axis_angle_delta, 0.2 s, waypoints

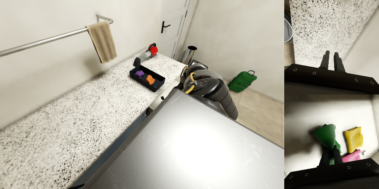R 240 -587 92, 18 -49 -85, -10 -87 48, 13. L 457 295 517, 47 -17 -87, 88 11 46, 16. Base. Head -48 52. Camera 100 -56 908, 41 -46 -79, -74 -67 0

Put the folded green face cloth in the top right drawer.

right position: 0.1 1.0 -1.0; rotation: 0.95 0.21 0.24 4.2; gripper: 0.8
left position: 0.0 0.0 0.0
base: 0.0 0.0 0.0
head: 0.2 0.0
